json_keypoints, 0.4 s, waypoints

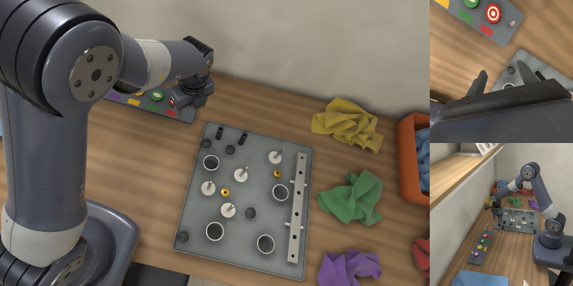R 499 -122 151, 0 1 -100, 76 -64 0, 68. Base. Camera 140 -228 812, 39 1 -92, 28 -95 11
{"arm": {"points": [498.8, -123.6, 271.3, 465.6, -93.9, 151.5, 533.2, -150.8, 151.2]}, "base": [0.0, 0.0, 0.000]}

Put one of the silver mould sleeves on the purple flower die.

{"arm": {"points": [398.6, -223.4, 204.1, 365.0, -194.0, 84.3, 432.6, -250.9, 84.0]}, "base": [0.1, 0.1, 0.000]}
